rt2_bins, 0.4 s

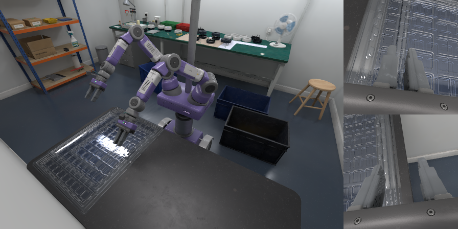R 544 -400 159, 79 0 -61, 0 -100 0, 50. L 673 -40 91, 79 1 -61, 1 -100 -1, 16. Camera 985 479 742, -65 -40 -65, -54 84 1

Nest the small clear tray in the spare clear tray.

0 128 128 128 128 128 128 119 135 106 115 128 128 128 216
